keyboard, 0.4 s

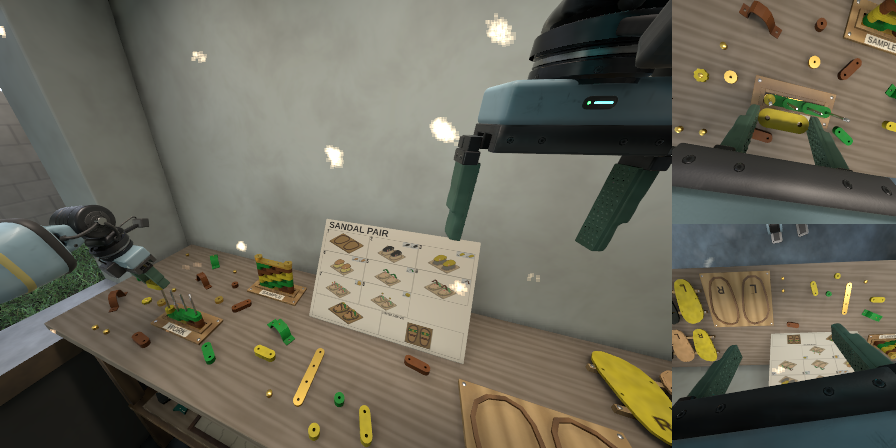R 178 98 192, 0 100 0, -99 0 16, 110. L -481 391 473, 16 95 28, 94 -6 -34, 58. Base. Camera 549, 0 43 90, 100 0 0

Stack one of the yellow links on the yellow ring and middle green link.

L> d3 f1 w10 l1 x10
